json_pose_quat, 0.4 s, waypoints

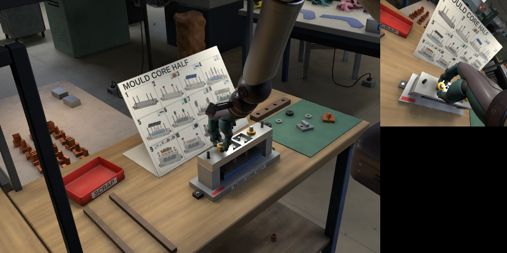R 535 174 126, 1 0 -100, 100 3 1, 17, tips 15 28 124, 24 60 126, 6 60 125, -10 43 56, -22 41 51. Base. Camera -212 664 702, 76 -41 -50, -50 -87 -6
{"arm": {"position": [0.535, 0.174, 0.126], "rotation": [0.003, 0.697, 0.717, 0.002], "gripper": 0.017, "thumb": [0.015, 0.028, 0.124], "index": [0.024, 0.060, 0.126], "middle": [0.006, 0.060, 0.125], "ring": [-0.010, 0.043, 0.056], "little": [-0.022, 0.041, 0.051]}, "base": [0.000, 0.000, 0.000]}

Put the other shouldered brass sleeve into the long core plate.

{"arm": {"position": [0.535, 0.175, 0.118], "rotation": [0.001, 0.697, 0.717, 0.008], "gripper": 0.002, "thumb": [0.017, 0.047, 0.118], "index": [0.022, 0.048, 0.121], "middle": [0.006, 0.054, 0.122], "ring": [-0.010, 0.042, 0.056], "little": [-0.021, 0.041, 0.051]}}
